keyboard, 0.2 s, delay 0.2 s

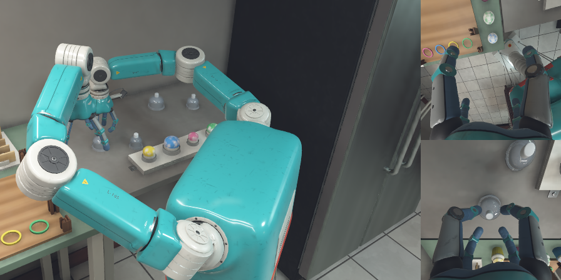R -277 943 1388, 1 100 0, -12 0 -99, 46, tips 0 -30 124, 30 0 123, 0 30 123, -30 0 123. L -254 722 1008, 0 100 0, 33 0 94, 126, tips 0 73 123, 73 0 123, 0 -73 123, -73 0 123. Base. Camera 1023, 5 57 82, 100 -10 0

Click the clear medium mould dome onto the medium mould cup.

-
